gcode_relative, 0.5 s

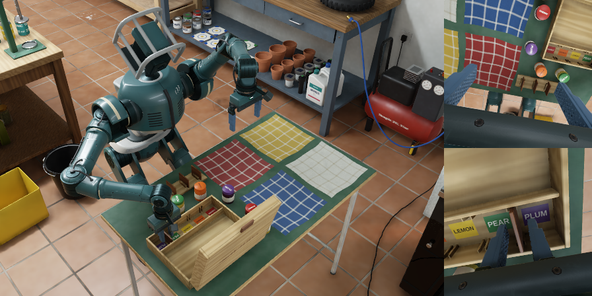R 485 -299 47, -1 1 -100, 1 -100 -1, 28. L 499 68 381, 0 0 -100, 0 -100 0, 110. Base. Camera 1367 -840 1333, -56 51 -65, 68 73 0

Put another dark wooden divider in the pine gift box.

T1 G91 G1 X-10.2 Y11.3 Z55.0
